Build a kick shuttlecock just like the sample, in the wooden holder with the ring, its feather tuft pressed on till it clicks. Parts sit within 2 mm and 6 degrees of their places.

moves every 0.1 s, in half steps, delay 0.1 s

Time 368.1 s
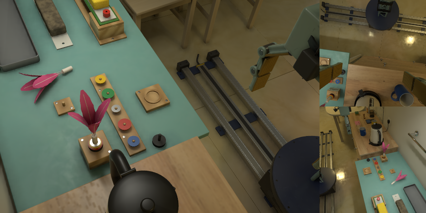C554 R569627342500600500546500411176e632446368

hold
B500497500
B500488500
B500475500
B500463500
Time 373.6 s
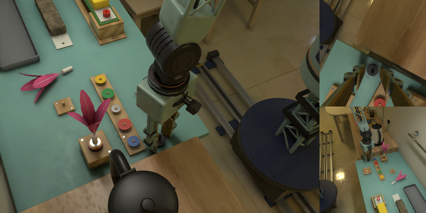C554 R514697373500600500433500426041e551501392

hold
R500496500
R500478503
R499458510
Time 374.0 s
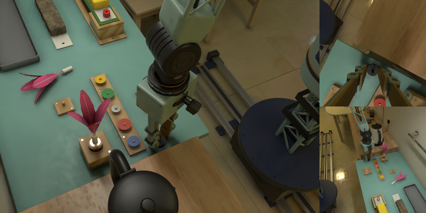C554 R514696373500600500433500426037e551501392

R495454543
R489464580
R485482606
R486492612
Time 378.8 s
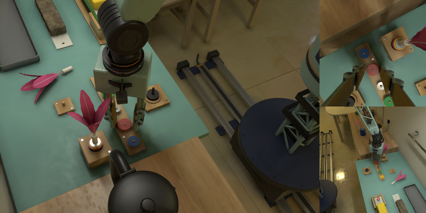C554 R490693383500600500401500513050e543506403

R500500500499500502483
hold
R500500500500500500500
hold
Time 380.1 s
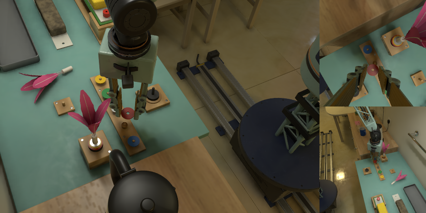C554 R493682388499600500401499513037e549495408

R562502588
R557506581
R543510561
R527516539
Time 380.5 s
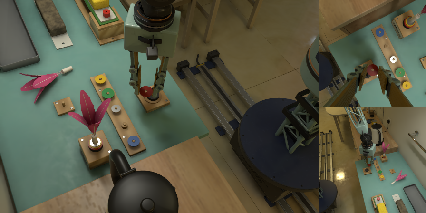C554 R506680406499600499401499513037e552487419

R514512517
hold
R500500500
hold
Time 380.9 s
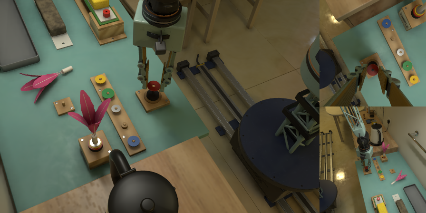C554 R510682411500600499401500513037e551488421

hold
R500504500
R500510500
R500516500
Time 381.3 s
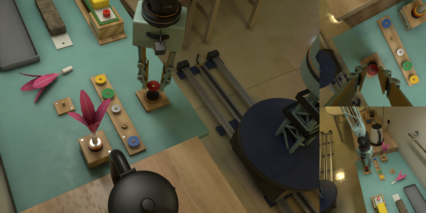C554 R509683411500600500401500513037e551488421

R500520500
R500528500
R500536500
R500530500
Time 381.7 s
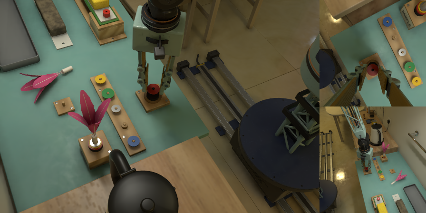C554 R509687411500600500401500513037e548491420

R500518500
hold
hold
R500500500
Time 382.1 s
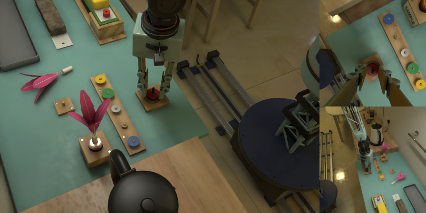C554 R509692411500600500401500513037e546495420

hold
R500500500500500500510
hold
hold
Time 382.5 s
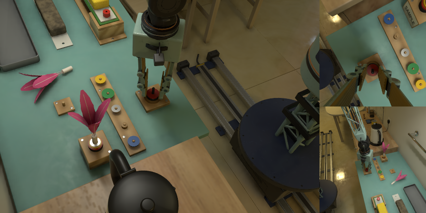C554 R509691411500600500401500513041e546495420

hold
R500496500
R497474500
R490450502
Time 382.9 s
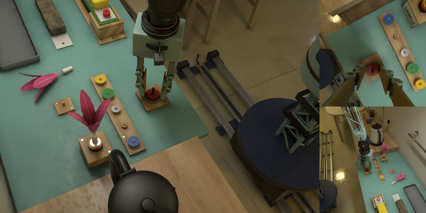C554 R509691411500600500401500513047e546495420

R463444513500500500497
R428456522
R403478530
R395492533
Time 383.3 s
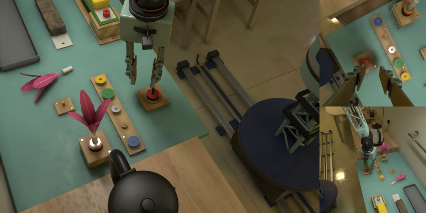C554 R499680414500600500401500513044e549489424

R393508535
R398516533
R410534528
R427548524
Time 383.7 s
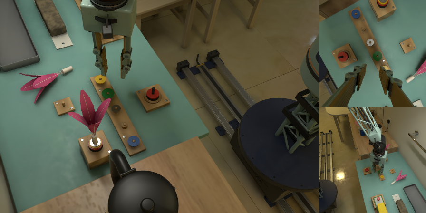C554 R478682421502600499401502513044e542497430

R453550515
R478544507
R493532502
R497522500
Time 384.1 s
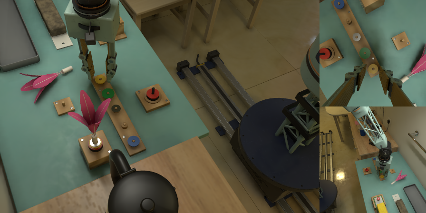C554 R469691423502600500401502513044e534509433

R500512500
hold
hold
hold
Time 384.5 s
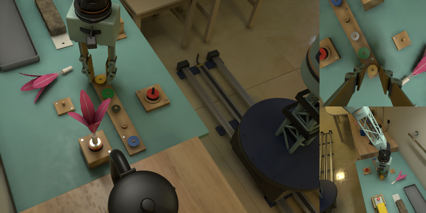C554 R469693424500600500401500513044e533510432

hold
hold
R500500500500500500484
hold
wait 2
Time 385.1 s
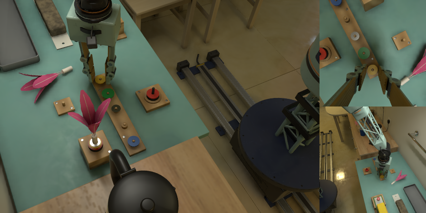C554 R469693423500600500401500513033e533510432

hold
hold
R500488500
R500468500
R512448495
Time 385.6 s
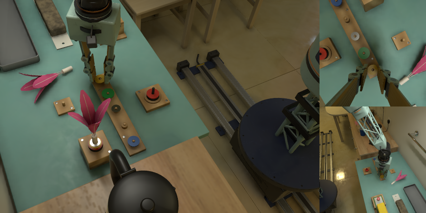C554 R469692423500600500401500513032e534510432

R536438489
R564448481
R586468474
R597490470
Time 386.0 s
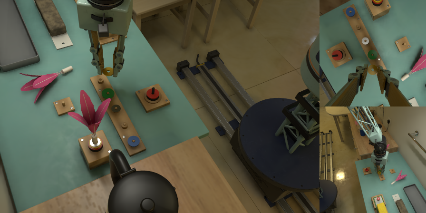C554 R478681421498600500401498513032e541498431

R604498468
R600500470
R593506472
R576508476
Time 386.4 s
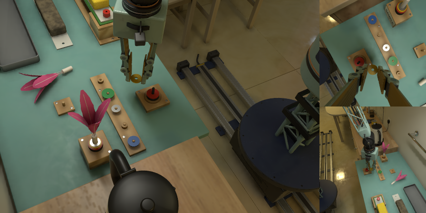C554 R499680414498600500401498513032e549489425

R556514485
R532512491
R511508496
hold
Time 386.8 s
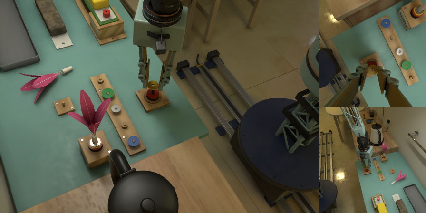C554 R509682411499600500401499513032e551487421

hold
hold
R500504500
R501510498
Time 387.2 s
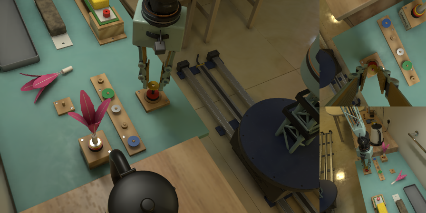C554 R509682411500600500401500513032e551488421

R501516498
R500520500
R499526502
R500530500
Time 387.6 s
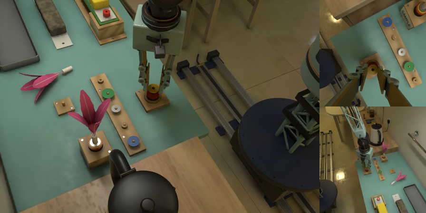C554 R509686411500600500401500513032e549490421

R500526500
R500516500
R500508500
hold
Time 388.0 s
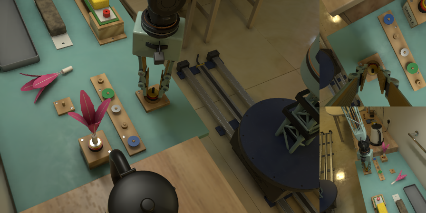C554 R509691411500600500401500513032e546494420

hold
R500500500500500500510
hold
hold
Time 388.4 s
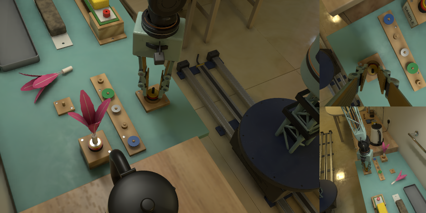C554 R509691411500600500401500513037e546494420

hold
R500496500500500500497
R498472499
R491450495
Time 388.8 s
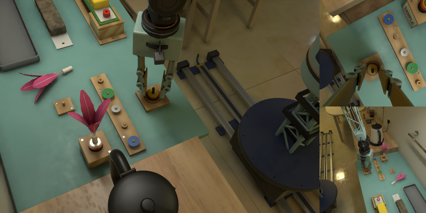C554 R510690411500600500401500513042e546494420

R463446481
R431460464
R410484451
R407506449
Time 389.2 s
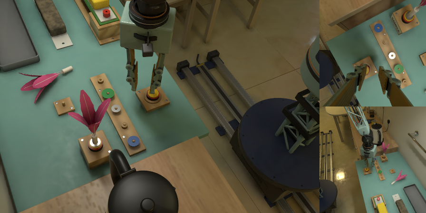C554 R500680406500600500401500513039e550489420

R419532456
R435550465
R460552479
R481546489
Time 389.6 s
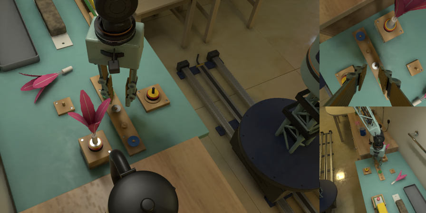C554 R484687397502600501401502513039e543500414

R494532498
R500522500
R502514501
hold
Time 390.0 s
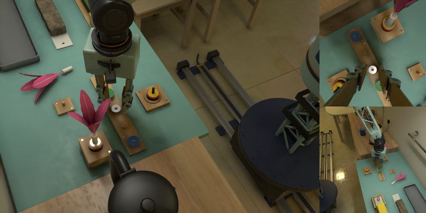C554 R483693397500600500401500513039e540506413

hold
hold
R498500499500500500483
hold
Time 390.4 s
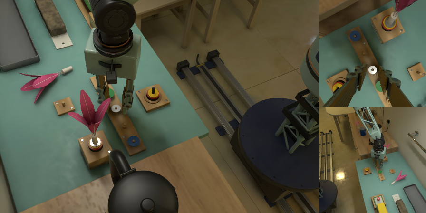C554 R483693397500600500401500513039e540506413

R500500500
hold
hold
hold
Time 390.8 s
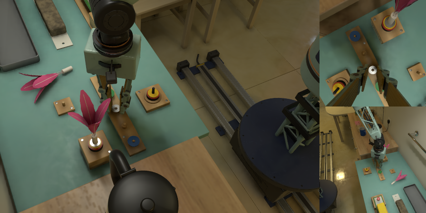C554 R483693397500600500401500513026e539507413

R500488500
R500468500
R510448506
R531438516
R556446530
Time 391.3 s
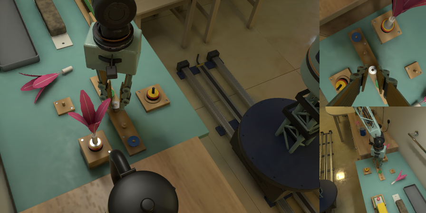C554 R483688397499600500401500513026e542502414

R578468541
R587492546
R584504546
R571508537
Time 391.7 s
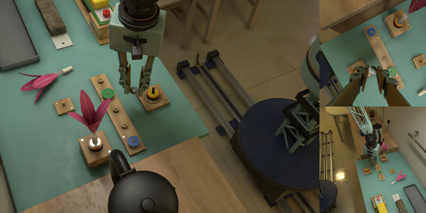C554 R498680405498600499401498513026e550490419

R549514526
R528514514
hold
R502502501
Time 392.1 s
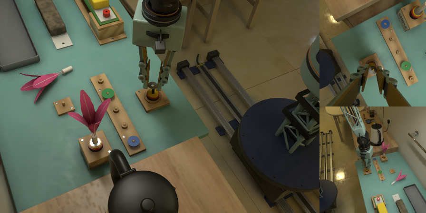C554 R509682411499600499401499513026e551487421

hold
hold
R501506498
R501512498
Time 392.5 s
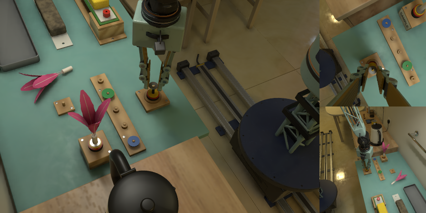C554 R509682411500600500401500513026e551488421

R500516500
R500518500
R500522500
R500526500
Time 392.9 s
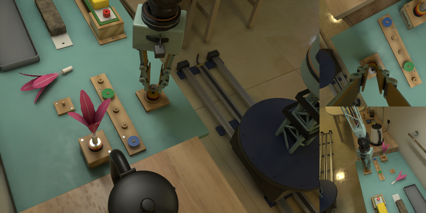C554 R510685411500600500401500513026e549490421

R500520500
R500514500
R500506500
hold
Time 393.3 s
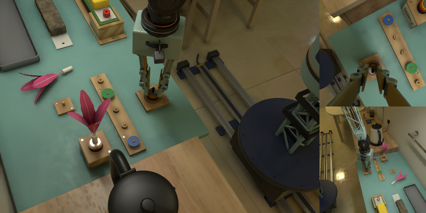C554 R510690411500600500401500513026e547494420

R500500500
hold
R500500500500500500510
R500500500
hold
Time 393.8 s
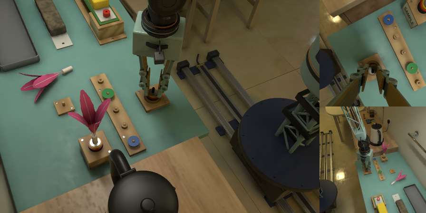C554 R509690411500600500401500513028e546494420

hold
R500496500
R494474500
R483452504500502500494
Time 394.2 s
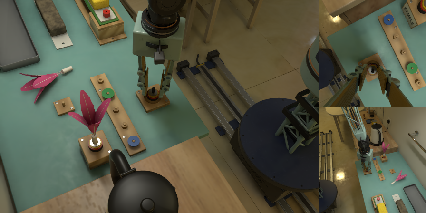C554 R509690411500600500401500513036e546494420

R451450514503510500500
R415468522507516498500
R397486528508522497500
R391492528510528498500
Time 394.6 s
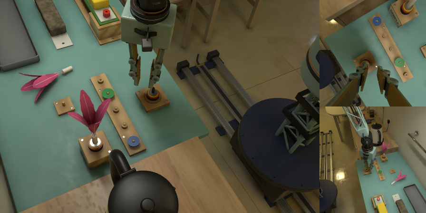C554 R500681413500600502402500519030e549490423

R390496529510532498500
R390502529513534498500
R390504529513534498500
R390504529513534498500
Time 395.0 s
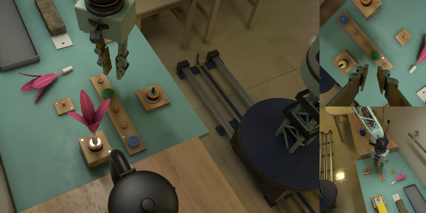C554 R477680419506600508409502540030e541500426

R389508531511532499500
R392510531511530499500
R396514529508526499500
R404522528507520501500
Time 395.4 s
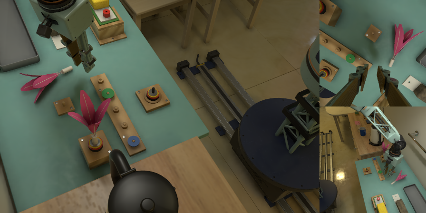C554 R455680425513598513421502561030e530517428

R428530525506512502500
R453532518
R478522510
hold
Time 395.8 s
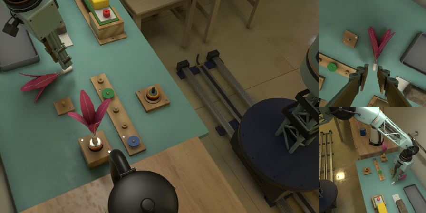C554 R439685430516598515428502569030e522536431

hold
R500500497500500503500
R500504500
R503522503
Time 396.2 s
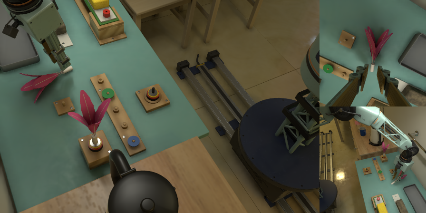C554 R439686431515598515427500569030e522536431

R506540505
R506548505
R506540505
R505528504
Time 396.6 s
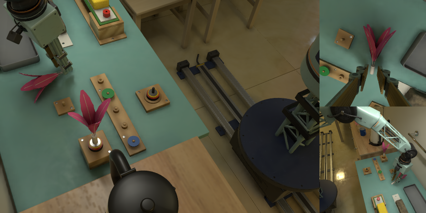C554 R439693431515598515427500569030e521539431

R503518503
hold
R500504500
hold
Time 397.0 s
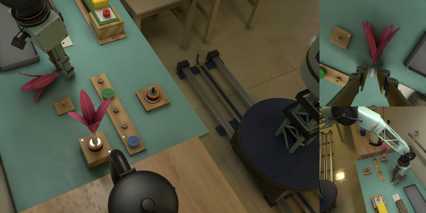C554 R440697432514598515427500569030e520541431

hold
hold
R500500500500500500470
hold
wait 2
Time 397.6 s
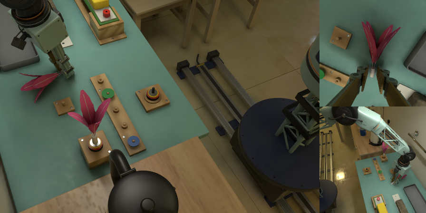C554 R440697432514598515427500569021e520541431

hold
hold
R500496500
R500476500
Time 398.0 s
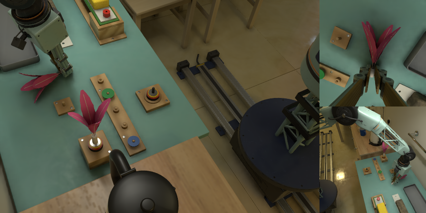C554 R440697432514598515427500569013e520541431

R503454500499498502500
R514438496491496508500
R526434494483494514500
R538436493477492517500
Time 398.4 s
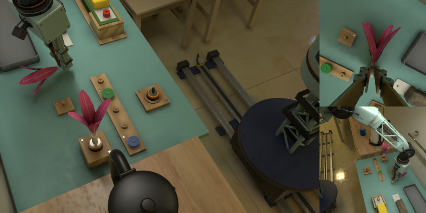C554 R442688431510599512426499567013e523532432

R550452488473490519500
R558472484472490518500
R563478483472488518500
R554482486474490515500
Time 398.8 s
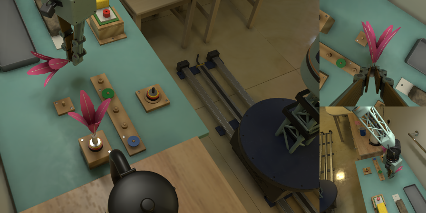C554 R453679428494600495421498561013e534508438

R542488491477492512500
R533496492478492507500
R531498495481492507500
R531498495482494508500
